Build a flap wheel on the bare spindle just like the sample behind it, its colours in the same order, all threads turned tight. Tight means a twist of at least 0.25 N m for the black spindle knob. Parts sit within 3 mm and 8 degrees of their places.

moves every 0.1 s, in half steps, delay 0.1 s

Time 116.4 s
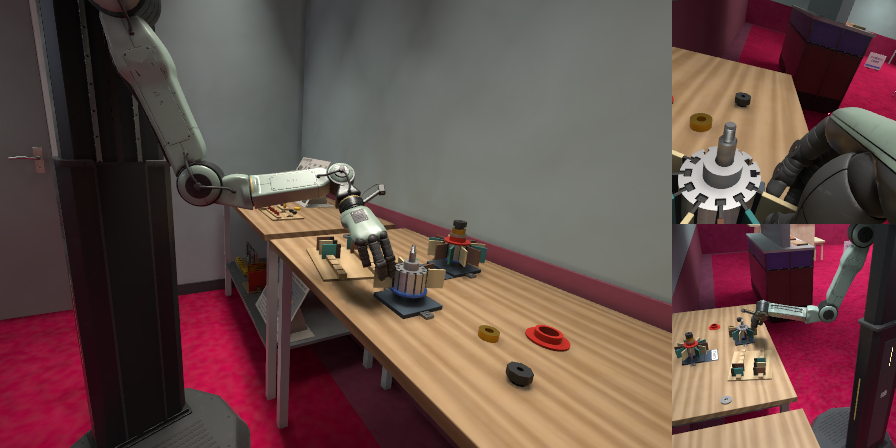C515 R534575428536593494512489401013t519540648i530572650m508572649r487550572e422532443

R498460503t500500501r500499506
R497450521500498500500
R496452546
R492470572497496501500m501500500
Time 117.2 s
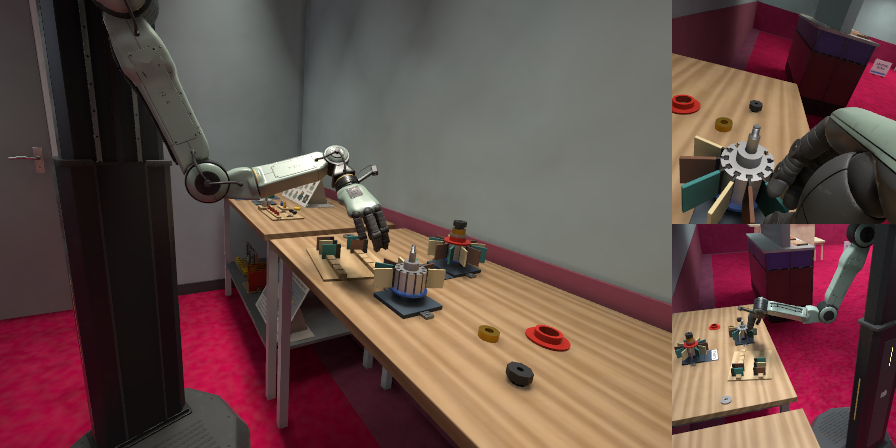C515 R531565451536593495516488402013t519540649i530572650m509572649r487548579e424531452

R488512598499494502500
R490512599499494502500
R490514599502494501500
R488512598502494501500
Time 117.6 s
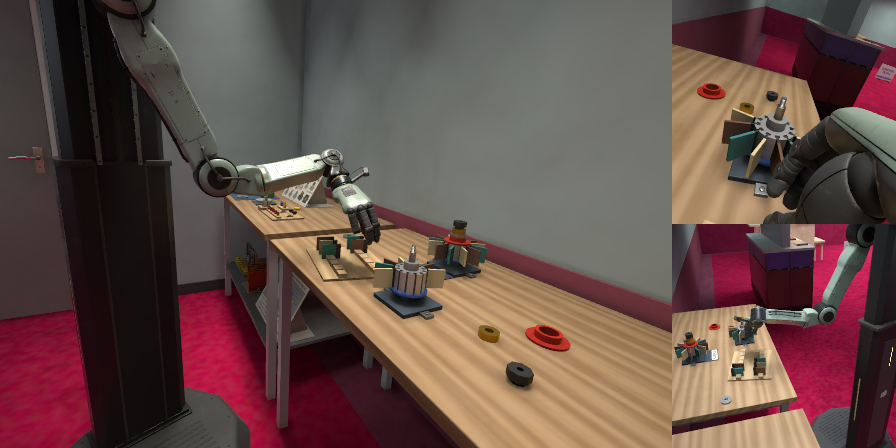C515 R529568474536593494520486403013t519540649i530572650m509572649r487548579e426528461

R488512598500494500500
R489512596500494500500
R488514593502494501500
R490516587502494501500
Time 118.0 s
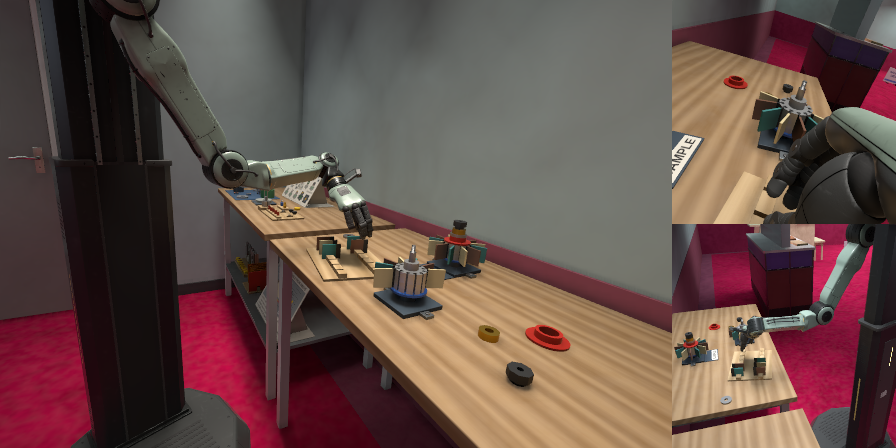C515 R526571496537593495524486404013t519540649i530572650m509572649r487548579e429523472

R491516576500496500500
R494518557
R495518536502498501500
R497510517
